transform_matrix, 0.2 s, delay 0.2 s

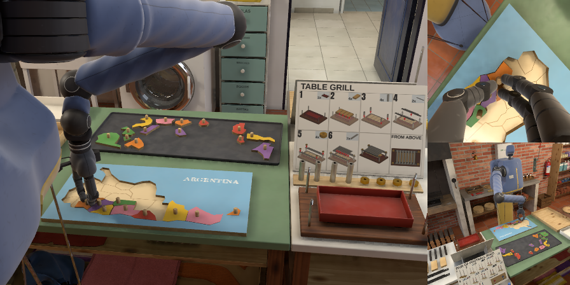R 453 -102 839, 5 3 -100, 84 54 5, 2, tips 0 -14 176, 15 13 178, -15 9 177. Base. Camera -636 -547 1670, 86 5 -50, 5 -100 -2
matrix: -0.544 0.838 0.045 0.453 0.839 0.543 0.030 -0.102 0.001 0.054 -0.999 0.839; gripper: 0.002; thumb: 0.000 -0.014 0.176; index: 0.015 0.013 0.178; middle: -0.015 0.009 0.177
base: 0.000 0.000 0.000

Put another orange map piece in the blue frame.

matrix: -0.544 0.838 0.046 0.451 0.839 0.543 0.031 -0.102 0.001 0.056 -0.998 0.838; gripper: 0.000; thumb: 0.000 -0.011 0.175; index: 0.015 0.009 0.177; middle: -0.015 0.009 0.178
